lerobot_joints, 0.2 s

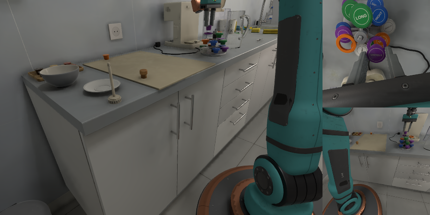R joints 44 10 82 0 87 -29, 565 -492 1008, 0 0 -100, 26 97 0, 32. Camera 109 511 1085, 55 -69 -47, -79 -61 -3
{"j1.pos": 44.3, "j2.pos": 10.4, "j3.pos": 82.5, "j4.pos": -0.1, "j5.pos": 87.1, "j6.pos": -29.3, "grip.pos": 30}

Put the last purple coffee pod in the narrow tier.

{"j1.pos": 44.3, "j2.pos": 10.4, "j3.pos": 82.4, "j4.pos": -0.1, "j5.pos": 87.1, "j6.pos": -29.3, "grip.pos": 28}
